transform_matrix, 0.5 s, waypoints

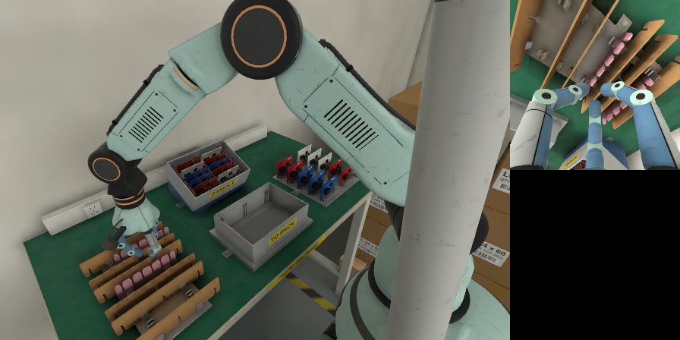R 432 304 112, 1 -1 -100, 100 8 1, 20, tips 0 -18 146, 15 9 146, -15 9 147. Base. Camera -73 442 627, 59 -59 -54, -71 -70 -1
matrix: -0.076 0.997 0.006 0.432 0.997 0.076 -0.009 0.304 -0.009 0.005 -1.000 0.112; gripper: 0.020; thumb: 0.000 -0.018 0.146; index: 0.015 0.009 0.146; middle: -0.015 0.009 0.147
base: 0.000 0.000 0.000

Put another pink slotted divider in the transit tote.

matrix: 0.018 1.000 0.007 0.436 1.000 -0.018 -0.003 0.318 -0.002 0.007 -1.000 0.092
